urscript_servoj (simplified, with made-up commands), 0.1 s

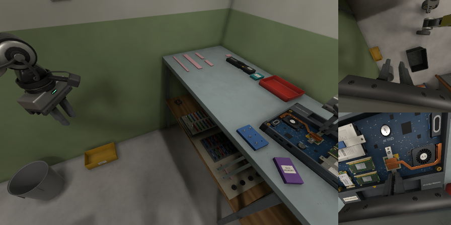R joints 50 76 -52 70 -99 85 54, 406 -572 904, 0 -1 -100, 89 45 -1, 6. L joints 81 66 -80 107 -93 93 -57, 421 309 978, 1 -1 -100, -99 15 -1, 24. Torso joints 435. Base. Camera 120 -2 1308, 69 -2 -72, -3 -100 0
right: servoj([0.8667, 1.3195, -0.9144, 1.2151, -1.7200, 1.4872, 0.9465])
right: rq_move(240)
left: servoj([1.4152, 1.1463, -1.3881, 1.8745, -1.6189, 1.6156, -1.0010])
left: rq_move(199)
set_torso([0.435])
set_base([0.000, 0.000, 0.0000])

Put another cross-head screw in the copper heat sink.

right: servoj([0.8594, 1.3161, -0.9172, 1.2108, -1.7198, 1.4764, 0.9410])
right: rq_move(255)
